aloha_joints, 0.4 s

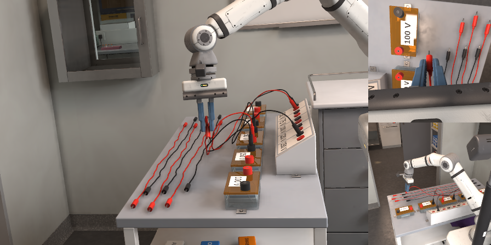R joints -33 40 76 10 61 105, 587 380 178, -3 17 -99, 98 22 0, 11. Torso joints 518. Camera 351 1624 516, 22 -94 -25, -97 -21 -9
[-0.570, 0.693, 1.320, 0.181, 1.073, 1.841, 0.10, 0.518]

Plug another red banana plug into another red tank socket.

[-0.661, 0.589, 1.461, -0.129, 1.139, 2.009, 0.00, 0.518]
